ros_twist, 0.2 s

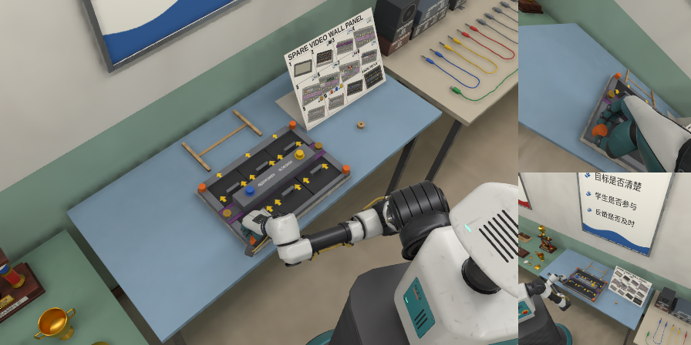R 313 -409 80, 0 0 -100, 50 -86 0, 14, tips 16 31 124, 25 61 125, 7 60 125, -10 43 56, -22 42 51. Base. Camera 415 230 1367, -10 -56 -82, -98 19 -1

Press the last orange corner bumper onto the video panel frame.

twist: {linear: {x: 0.000, y: -0.001, z: -0.004}, angular: {x: 0.00, y: 0.00, z: 0.00}}
gripper: {position: 0.001}
thumb: {thumb_x: 0.000, thumb_y: 0.000, thumb_z: 0.000}
index: {index_x: 0.000, index_y: 0.000, index_z: 0.000}
middle: {middle_x: 0.000, middle_y: 0.000, middle_z: 0.000}
ring: {ring_x: 0.000, ring_y: 0.000, ring_z: 0.000}
little: {little_x: 0.000, little_y: 0.000, little_z: 0.000}
cmd_vel: {linear: {x: 0.000, y: 0.000}, angular: {z: 0.00}}
